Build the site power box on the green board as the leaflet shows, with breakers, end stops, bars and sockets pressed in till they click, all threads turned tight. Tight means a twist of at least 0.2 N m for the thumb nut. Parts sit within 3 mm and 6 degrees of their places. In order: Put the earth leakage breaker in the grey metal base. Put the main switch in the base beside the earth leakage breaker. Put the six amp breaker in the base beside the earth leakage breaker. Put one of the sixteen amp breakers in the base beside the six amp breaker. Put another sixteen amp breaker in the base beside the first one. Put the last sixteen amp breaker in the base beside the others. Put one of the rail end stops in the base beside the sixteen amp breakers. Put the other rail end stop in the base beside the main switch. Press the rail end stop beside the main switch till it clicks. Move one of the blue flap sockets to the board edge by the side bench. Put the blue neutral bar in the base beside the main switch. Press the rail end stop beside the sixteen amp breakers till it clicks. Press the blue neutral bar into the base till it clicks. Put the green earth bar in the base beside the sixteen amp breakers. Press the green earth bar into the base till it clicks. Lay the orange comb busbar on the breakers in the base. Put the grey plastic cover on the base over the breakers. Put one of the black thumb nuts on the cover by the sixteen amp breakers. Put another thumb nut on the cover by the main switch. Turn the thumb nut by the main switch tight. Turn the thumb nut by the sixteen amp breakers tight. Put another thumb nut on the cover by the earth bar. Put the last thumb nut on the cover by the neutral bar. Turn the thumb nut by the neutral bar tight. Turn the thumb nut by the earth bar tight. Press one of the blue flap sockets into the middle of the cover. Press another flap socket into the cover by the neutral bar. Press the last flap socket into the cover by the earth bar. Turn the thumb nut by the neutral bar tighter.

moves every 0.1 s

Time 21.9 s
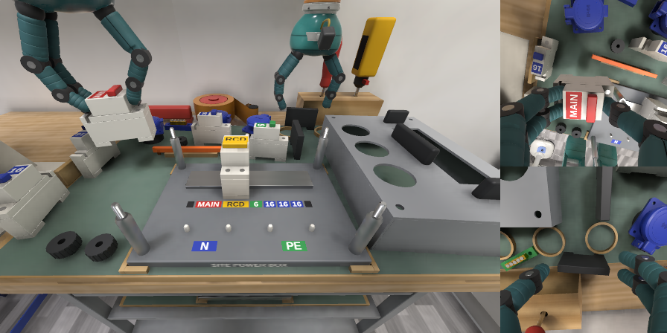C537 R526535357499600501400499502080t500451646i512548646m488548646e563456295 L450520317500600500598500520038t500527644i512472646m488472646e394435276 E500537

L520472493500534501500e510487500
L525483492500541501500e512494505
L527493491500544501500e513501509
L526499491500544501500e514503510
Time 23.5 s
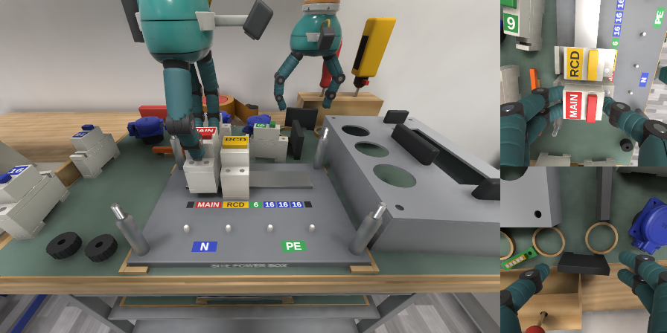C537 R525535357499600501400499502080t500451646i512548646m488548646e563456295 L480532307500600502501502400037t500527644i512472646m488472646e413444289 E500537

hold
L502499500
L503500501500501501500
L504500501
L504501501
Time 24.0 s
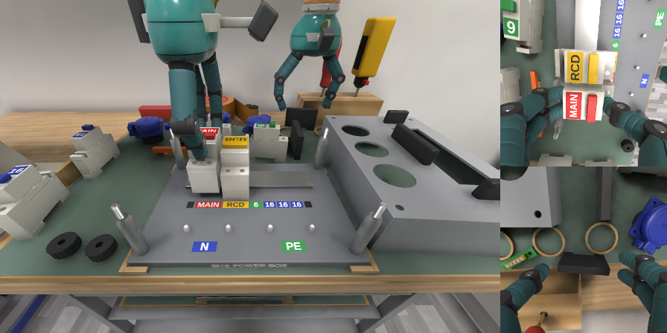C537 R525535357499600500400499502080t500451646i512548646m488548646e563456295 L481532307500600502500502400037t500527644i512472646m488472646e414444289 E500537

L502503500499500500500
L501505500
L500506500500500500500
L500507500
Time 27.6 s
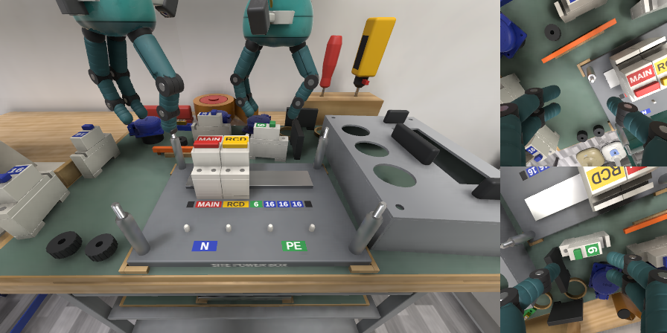C537 R504529330500600500406500533054t500464646i512535647m488535647e560440292 L461527313499600499590501457054t500536645i512465647m488465647e401439282 E500537

R495500494500502501500 L473503508500458500500
L474503508500458501500
L473504508500457501500
L473503508500457500500
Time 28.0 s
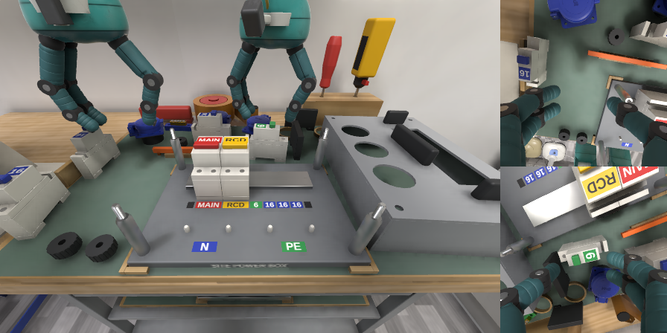C537 R503530329499600500406499534054t500464646i512535647m488535647e560440292 L450529316499600499599502513054t500536645i512465647m488465647e395439279 E500537

L473503508500458500500e488497491
L473503508500458500500e490496491
L473502508501458500500e489498491
L474502508501458500500e490498491
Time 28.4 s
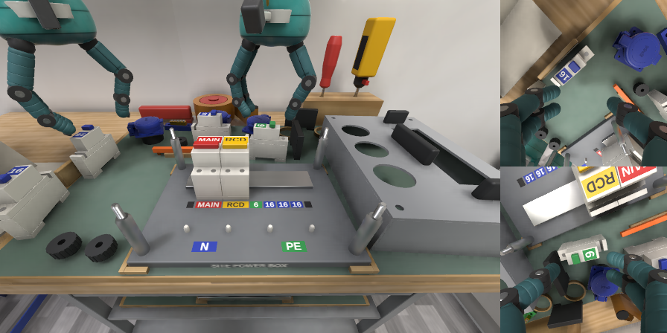C537 R503529329499600500406499534054t500464646i512535647m488535647e560440292 L437530320500600499565501576054t500536645i512465647m488465647e390437274 E500537

L475504507500461500500
L478501507500465500500
L484502504500475500500
L491501502500485500500
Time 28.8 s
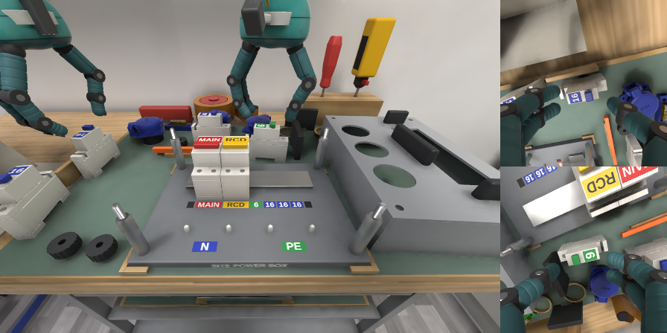C537 R503530329499600500406499534054t500464646i512535647m488535647e560440292 L429531322500600499525501597054t500536645i512465647m488465647e386438272 E500537

L496500501500493501500
hold
L500500501500500500500
hold
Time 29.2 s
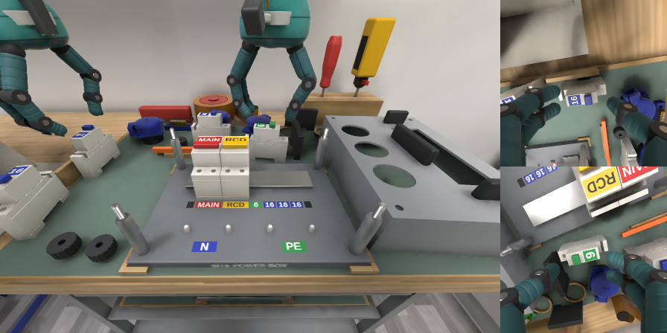C537 R503530329499600500406499534054t500464646i512535647m488535647e560440292 L428531322500600499521501598054t500536645i512465647m488465647e386438271 E500537

L500500500
R500503500
R500507500500500499500
R500513499
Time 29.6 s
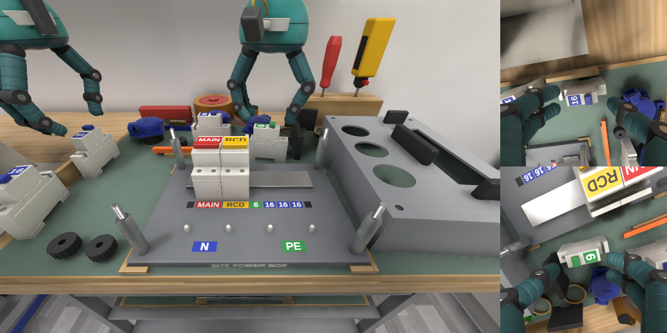C537 R503532329500600500406500534054t500464646i512535647m488535647e559441292 L428531322500600499521501598054t500536645i512465647m488465647e386438271 E500537

R500516500t500504500i500497500m500497500
R500513500i500497499m500497499
R500508500i500497500m500497500
R500504500t500503499i500497499m500497499e498499500
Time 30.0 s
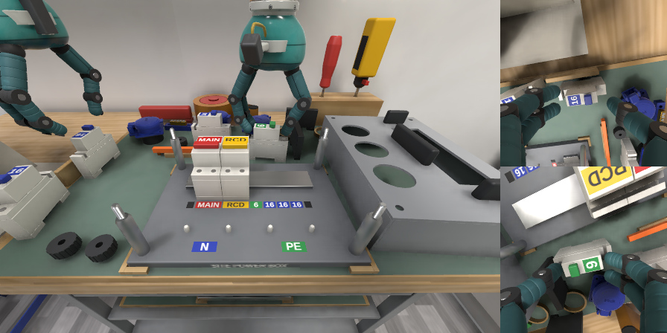C537 R503537329500600500406500534048t500467646i512532647m488532647e559444293 L428531322500600499521501598054t500536645i512465647m488465647e386438271 E500537

Rt500501500i500499500m500499500
hold
R500499500t500504500i500496500m500496500
Rt500505500
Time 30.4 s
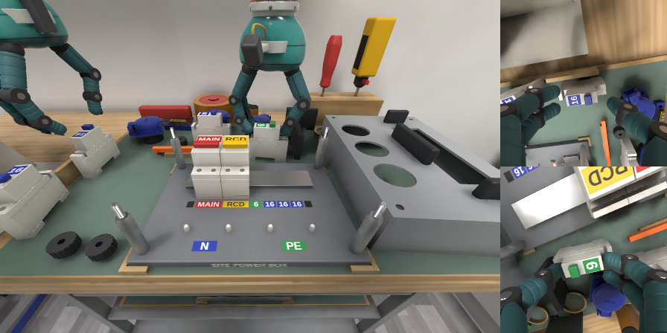C537 R503537329500600500406500534045t500468646i512531646m488531646e558443293 L428531322500600499521501598054t500536645i512465647m488465647e386438271 E500537

R500501500t500505500i500495500m500495500
R500501500t500499500i500495500m500495500
Rt500501500i500499500m500500501
Rt500506498i500497499m500498499
Rt500511497i500494498m500496498
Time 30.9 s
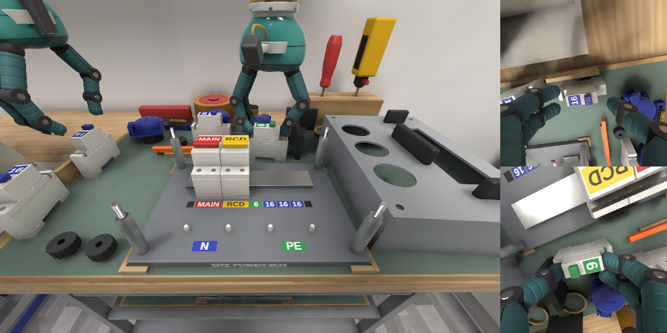C537 R503537329500600500406500534038t500471645i512528646m488525646e558443293 L428531322500600499521501598054t500536645i512465647m488465647e386438271 E500537

Rt500513497i500492498m500493498
Rt500511497m500495499
Rt500510498i500489498m500496500
R499501500
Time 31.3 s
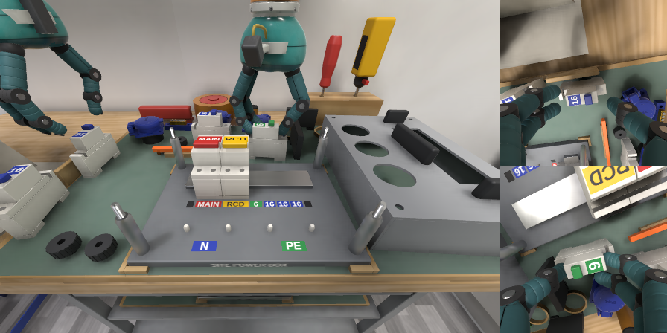C537 R504537329500600500406500534033t500474645i512529646m488519645e558443293 L428531322500600499521501598054t500536645i512465647m488465647e386438271 E500537

hold
hold
R499495500t500511497i500487497m500498499
R499486500t500515495i500484496m500496498
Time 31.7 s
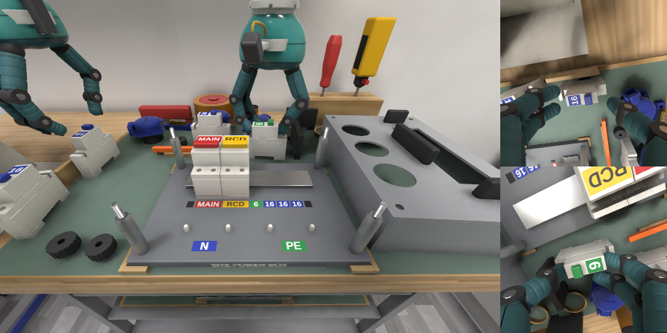C537 R503535329500600500406500534032t500475645i512529647m488518645e558443293 L428531322500600499521501598054t500536645i512465647m488465647e386438271 E500537

R500472499500502500500t500515495i500483496m500495498
R501461497500506500500t500516495i500481495m500495499e505476492
R500457493500515500500e504470489
R499461487500525500500i500479495e502469487
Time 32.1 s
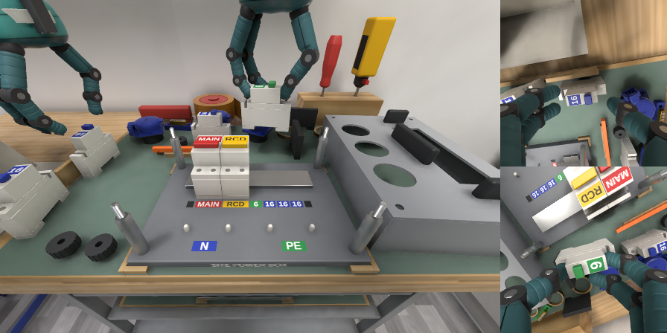C537 R503519327500600500413500549028t500476645i512530647m488513643e560433290 L428531322500600499521501598054t500536645i512465647m488465647e386438271 E500537

R498472482500534500500e501472487
R497483478500541500500e499476488
R498494477499544500500e495479489
R498497477500544500500e492480489
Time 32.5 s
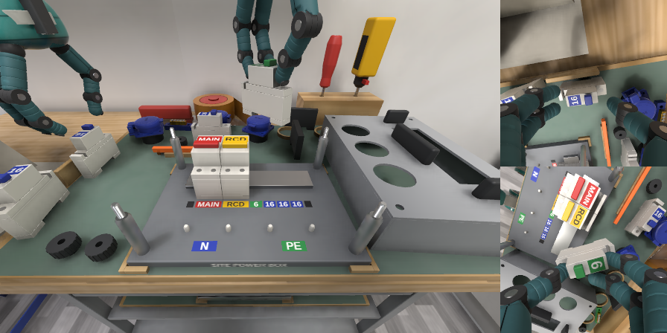C537 R502512317500600500458500591028t500477645i512531647m488512643e560422284 L428531322500600499521501598054t500536645i512465647m488465647e386438271 E500537

R497499477500543500500e491480488
R498502478500541500500e489483489
R498510482500534500500e488488492
R499520487500524500500e487497498
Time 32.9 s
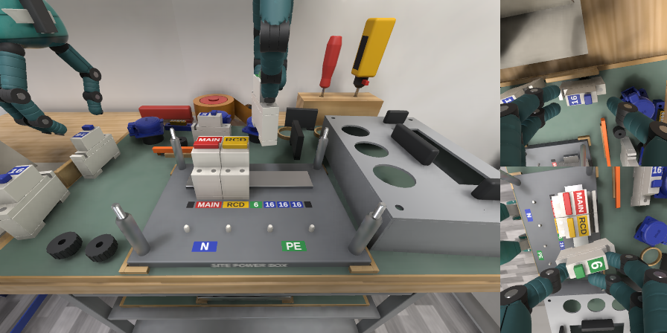C537 R501516308500600500512500599028t500477645i512531647m488512643e555414279 L428531322500600499521501598054t500536645i512465647m488465647e386438271 E500537

R500531493499513500500e487510507
R499534498499505500500e488515510
R500529499t500513496i500477493e490514509
R500518500
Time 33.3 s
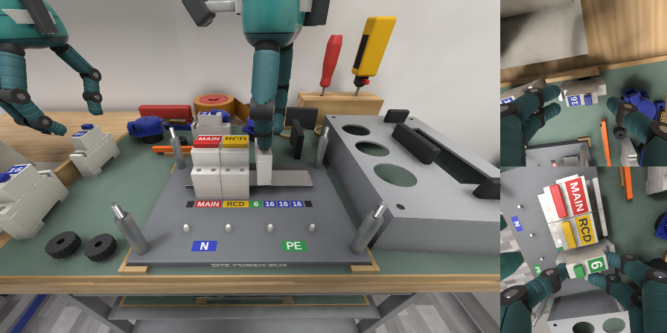C537 R501528307500600499520501598028t500477645i512531647m488512643e550419282 L428531322500600499521501598054t500536645i512465647m488465647e386438271 E500537

R500508500
hold
R500500500501500501500
hold
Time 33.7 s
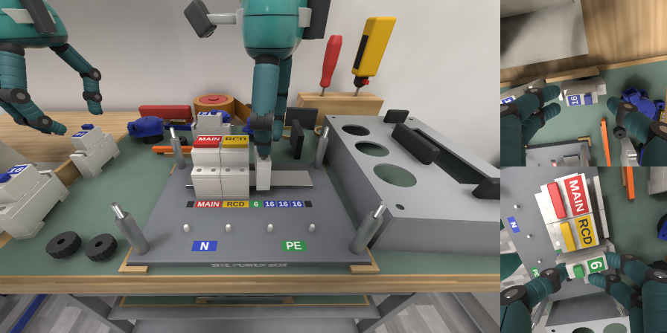C537 R501530307500600500520500598028t500476645i512530647m488512643e549421283 L428531322500600499521501598054t500536645i512465647m488465647e386438271 E500537

R500499500
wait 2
R498500499501501500500
R496501499502501500500
R496501498502501500500
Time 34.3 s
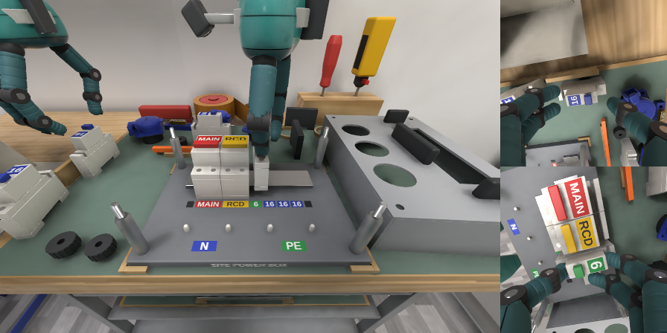C537 R500530307499600501521499598028t500476645i512530647m488512643e548420283 L428531322500600499521501598054t500536645i512465647m488465647e386438271 E500537

R496501498502501500500
R497503499
R499506499
R500507500
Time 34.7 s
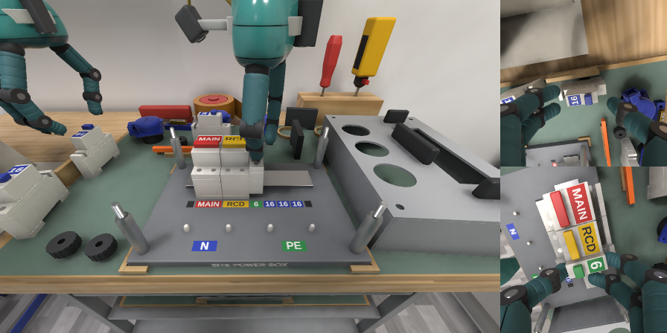C537 R499531306500600503522497598028t500476645i512530647m488512643e546420282 L428531322500600499521501598054t500536645i512465647m488465647e386438271 E500537

R500507500
R500508500
R500509500
R500511499
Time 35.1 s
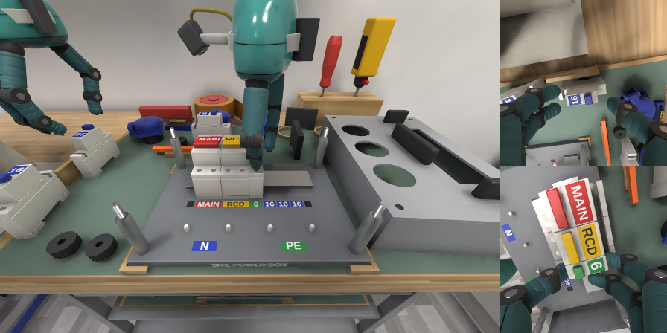C537 R499534307499600503522497598027t500477645i512530647m488512643e545421283 L428531322500600499521501598054t500536645i512465647m488465647e386438272 E500537

R501513500
R501512500
R501510500t500515495i500481496
R501506500500500500500
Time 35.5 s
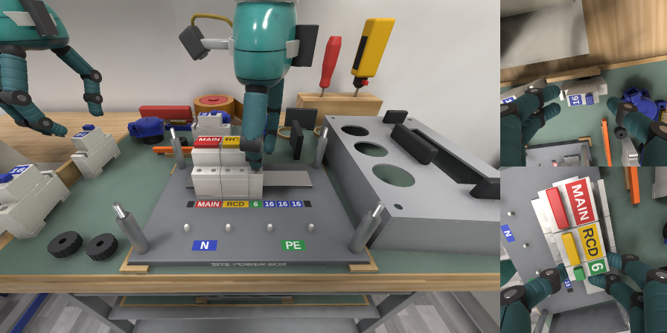C537 R499535307499600503522497598027t500477644i512531646m488512643e545422284 L428531322500600499521501598054t500536645i512465647m488465647e386438272 E500537

R501500500
R501496501
R500493501
hold
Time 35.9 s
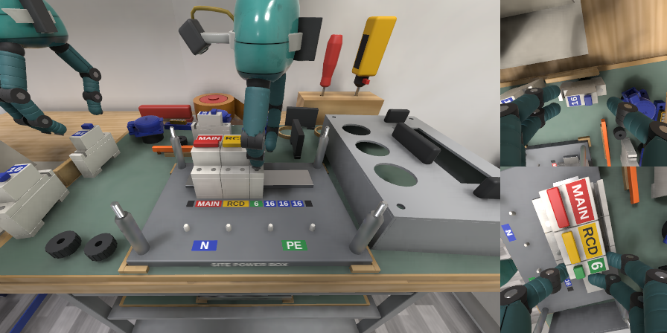C537 R499534306499600503522497598028t500477645i512531647m488512643e546421283 L428531322500600499521501598054t500536645i512465647m488465647e386438271 E500537

hold
R500495500t500517494i500480495m500499500
hold
R500496501t500513496i500484497 L500502499
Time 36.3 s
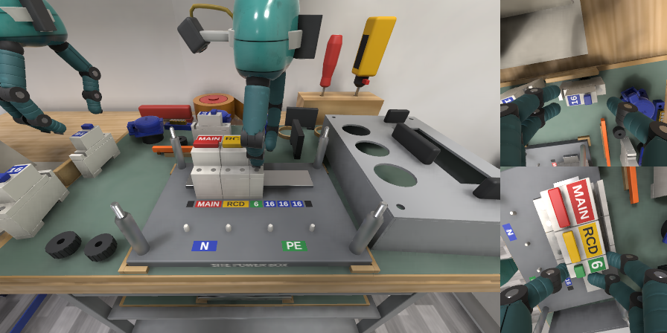C537 R499533306499600503522497598027t500477645i512531648m488512643e546421283 L428530322500600499521501598054t500536645i512465647m488465647e386438271 E500537

R500498501t500504499i500494499 L500504498
R500500500500500500500t500499500i500501500m500502500 L500508497
Rt500498499i500502499m500503500 L500514498
Rt500497499i500503499m500505500 L500517500t500496500i500504500m500504500
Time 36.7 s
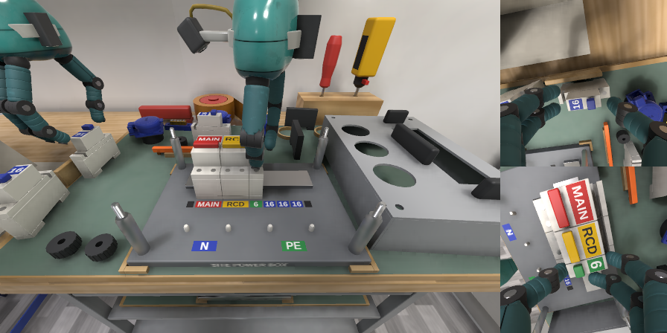C537 R499533306499600504522497598032t500474645i512533648m488513643e545421283 L428535322500600499521501598054t500536645i512465647m488465647e386439272 E500537

R500501500t500496499i500504499m500505500 L500514501t500497500i500503500m500502500
Rt500491500i500506499m500516502 L500509500t500497500i500503500m500503500
Ri500503500m500516503 L500504500501500500500t500496499i500503499m500503499
Rt500495501i500499500m500514503 Lt500499500i500501500m500501500
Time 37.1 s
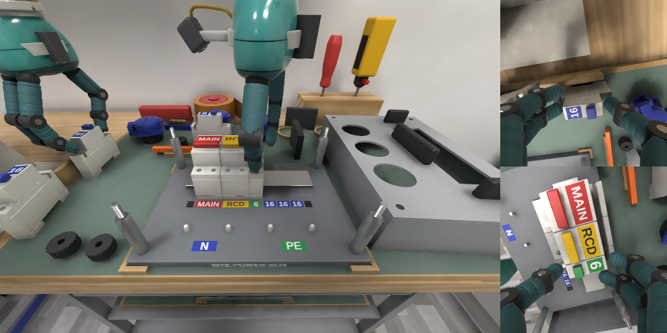C537 R499533307499600503522497598049t500466645i512538647m488528645e546421283 L428538322500600500521500598046t500532645i512469646m488469646e387441273 E500537

Ri500497500m500508502 Lm500501500
Ri500497500 Lt500497500i500504500m500503500
Rm500502500 Lt500495500i500505500m500505500
Li500505500
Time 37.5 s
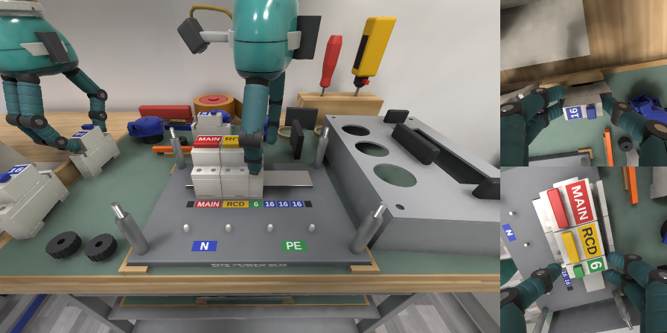C537 R499534306499600503522497598051t500465645i512535647m488533647e546421283 L428538322500600500521500598041t500529645i512472647m488471646e386441273 E500537

Rm500501500 L500501500t500495500i500505500m500504500
Lt500498500i500501500m500501500
Lt500494498i500503499m500505499
Lt500490497i500506498m500508498
Lm500509498
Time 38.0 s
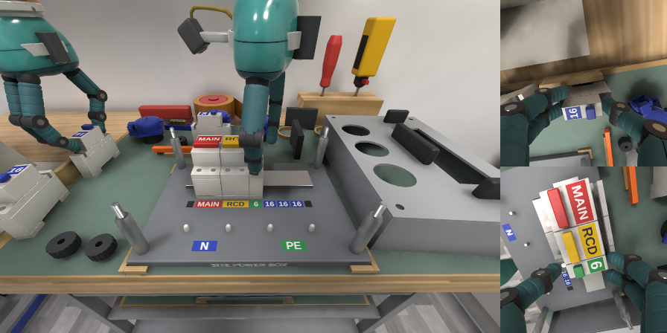C537 R499534306499600503522497598051t500465645i512535647m488533647e546421283 L428538322500600500521500598037t500528645i512475646m488471647e386441273 E500537

Lt500490498i500506499m500510498
Lm500511498
Lt500490498
hold
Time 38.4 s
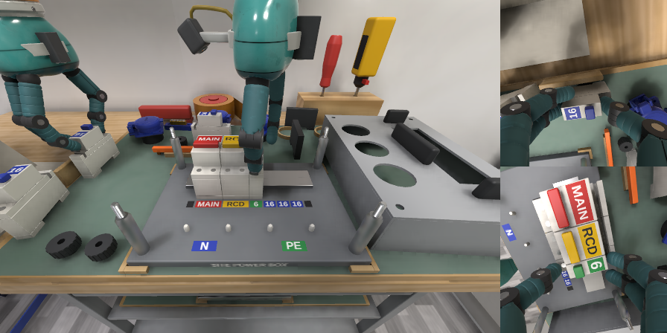C537 R499534306499600503522497598051t500465645i512535647m488533647e546421283 L428538322500600500521500598032t500526645i512482645m488471647e386441273 E500537

hold
R500494500 L500495499t500486495i500504498m500515496
R500488500t500496500i500503500m500504500e502492495 L500487499t500484495i500505498m500517496e501491497
R502484503500497500500t500487500i500512500m500513500 L502473500500501500500t500484494i500506498m500519495
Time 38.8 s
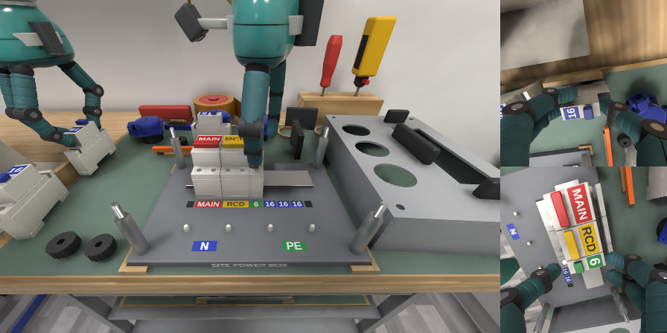C537 R499530306499600503521497598054t500464646i512536647m488535647e546420282 L428534321500600499521501598029t500524645i512486643m488470647e386440272 E500537

R504483507500493500500t500485500i500514500m500515500 L504463499500505500500t500485495
R508489516499485500500 L511459498500513500500m500521495
R512496524499476500500 L520460497500522500500i500501500
R517500532499468500500m500502500e525519511 L528470495500532500500
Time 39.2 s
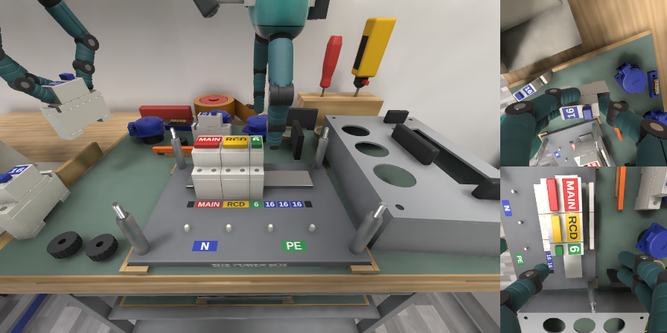C537 R503526315498600502493498600080t500451646i512548647m488548647e554422284 L434517320500600500545500589028t500524645i512488643m488469647e386433269 E500537

R519500537500462500500 L534482493500539500500
R520500539500460499500 L536491493500542500500e517496512
R520500539500460499500 L536497493500542500500e519498514
R520500539499460499500 L537500492500543500500e518501514
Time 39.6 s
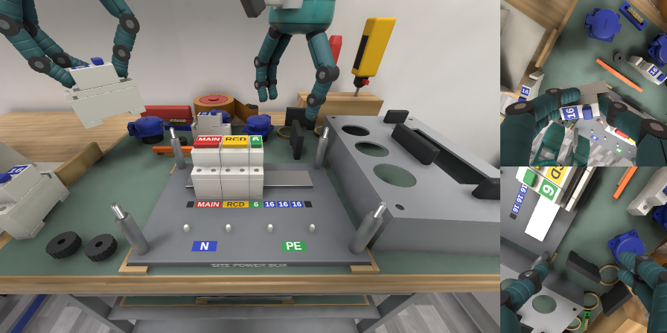C537 R511526330498600501444498583081t500450646i512548647m488549647e564433289 L448514318500600500586500552028t500524644i512488643m488469647e393431274 E500537

R520501538499460499500 L536500492500543500500e519504515
R519502538500460500500 L536500493500542499500e520503514
R519506538501460499500 L536500492499542499500e522503514
R517513535501463499500 L536500492499542500500
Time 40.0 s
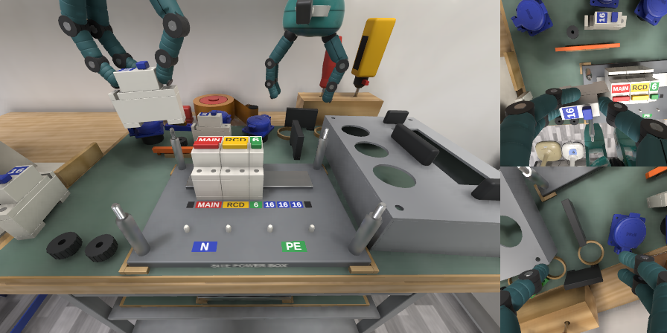C537 R520527347499600500407499536081t500450646i512548647m488549647e565445293 L464514314500600499599500489027t500524644i512488643m488469647e402432280 E500537

R515520530500468499500 L536500493500542500500
R511520521500477500500 L536501493500542499500
R506513513501486500500 L536499493500543499500
R503506506 L536499492500542499500e528504511
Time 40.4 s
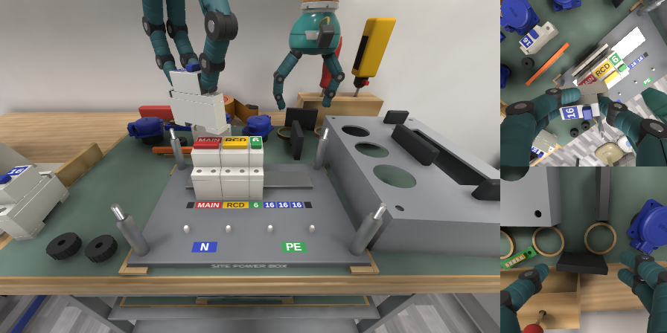C537 R525535356499600499400499501081t500450646i512548647m488549647e562457295 L480514311500600499572499431027t500524644i512488643m488469647e413436286 E500537

R501503501501498500500 L536500492500542499500
L536500492500543500500
L536500492500542500500
L532501493500537500500
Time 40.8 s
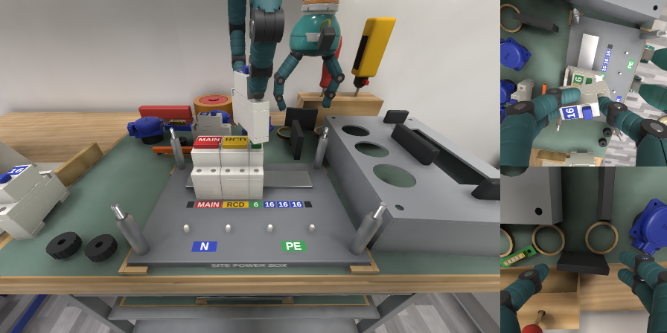C537 R525535357499600500400499499081t500450646i512548647m488549647e562457295 L498514307499600498509498400027t500524644i512488643m488469647e426439290 E500537

L526503495500531500500t500487496m500522493
L518511497500521499500
L510521498500512499500e511510504
L503530499
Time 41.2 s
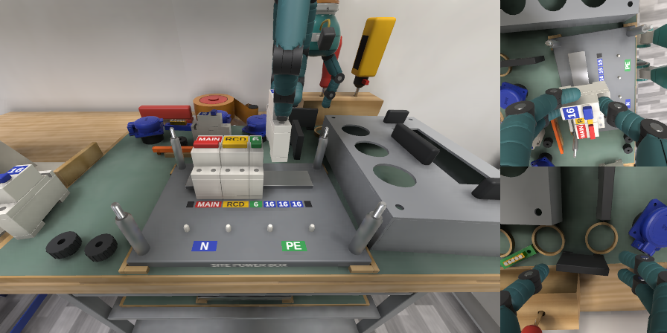C537 R525535357499600500400499499081t500450646i512548647m488549647e562457295 L505521306499600498480498402028t500524645i512488643m488470647e434443293 E500537

L500533500
L500527500
L500518500
L500508500
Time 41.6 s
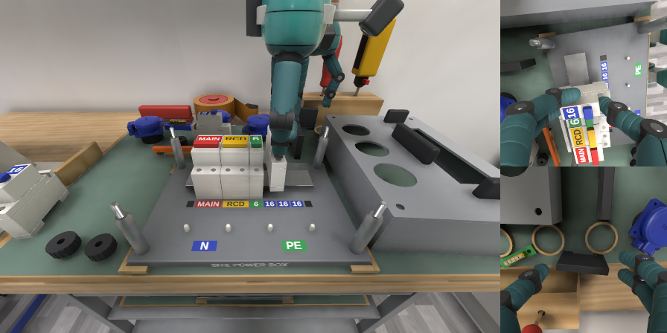C537 R525535357499600500400499499081t500450646i512548647m488549647e562456295 L505531306500600498481498402028t500524645i512488643m488470647e435449294 E500537

hold
hold
L498500500502501501500
L497500500503501501500
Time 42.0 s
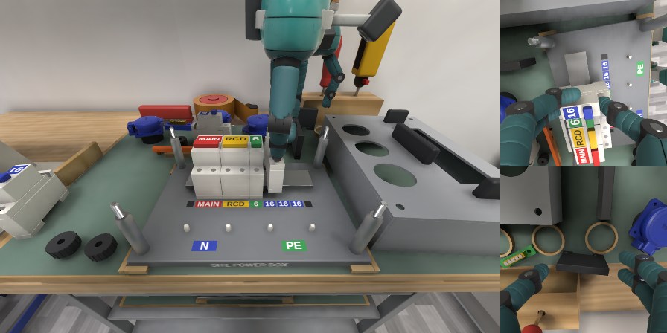C537 R525535357499600500400499499081t500450646i512548647m488549647e562456295 L504532306499600500480500402028t500524645i512488643m488470647e435449294 E500537

L496500500503501501500
L496501500503501501500
L498504500
L499506500
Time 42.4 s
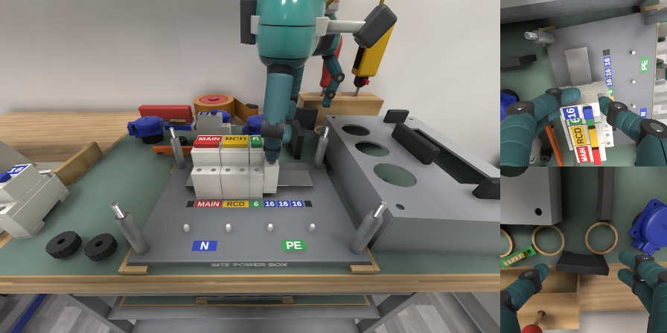C537 R525535357499600500400499499081t500450646i512548647m488549647e562456295 L503533306498600503479503402028t500524645i512488643m488470647e435449294 E500537

L500507500
L500507500
L500508500
L500509500
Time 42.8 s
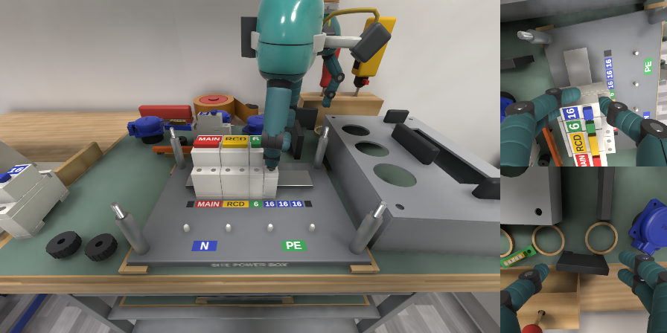C537 R525535357499600500400499499081t500450646i512548647m488549647e562456295 L503535306498600503479503402028t500524645i512488643m488470647e435450294 E500537

L500511500
L499513500
L499512500t500484495m500518496
L499511500
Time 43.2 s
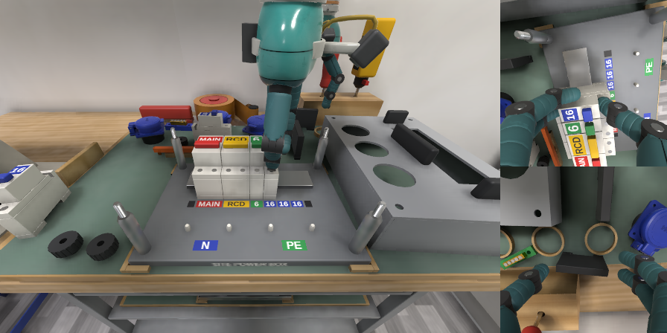C537 R525535357499600500400499499081t500450646i512548647m488549647e562457296 L504536306498600504479503402027t500523644i512488643m488469646e436451295 E500537

L499506501
L499501501
L500497501
L500494501
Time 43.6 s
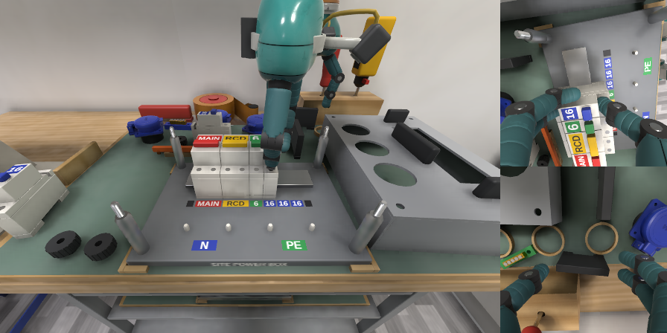C537 R525535357499600500400499499081t500450646i512548647m488549647e562457295 L503535306498600503479502402027t500523644i512488643m488469647e435451295 E500537

L500494501
R500499500
hold
hold
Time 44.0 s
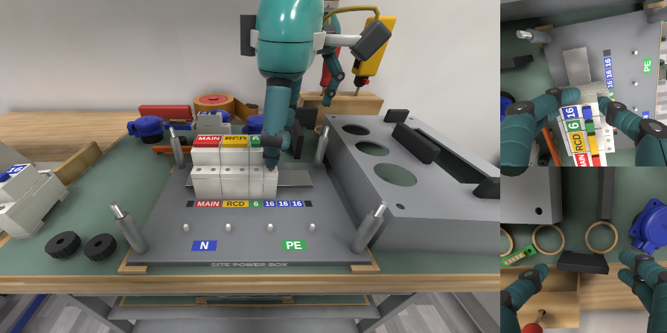C537 R525535357499600500400499499081t500450646i512548647m488549647e562456295 L503535306498600503479503402027t500523645i512488643m488469647e435450294 E500537

L500498501t500488496m500515497
L500500501t500496499m500505499
Lt500501500i500499500m500499500
Lt500502500i500498500m500498500
Lt500502500i500496501m500496500
